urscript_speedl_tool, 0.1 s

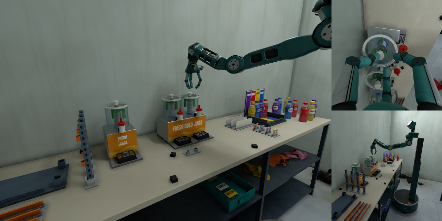R 182 105 1067, 2 100 1, 8 1 -100, 37, tips 0 -27 152, 23 13 152, -23 13 152. Base. Camera 452, -1 24 97, 100 4 0

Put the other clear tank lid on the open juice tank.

speedl(in_tool([0.046, 0.049, -0.026, 0.00, 0.00, 0.00]), a=5)
rq_move(192)
set_thumb([0.000, 0.000, 0.000])
set_index([0.000, 0.000, 0.000])
set_middle([0.000, 0.000, 0.000])
set_base([0.000, 0.000, 0.00])
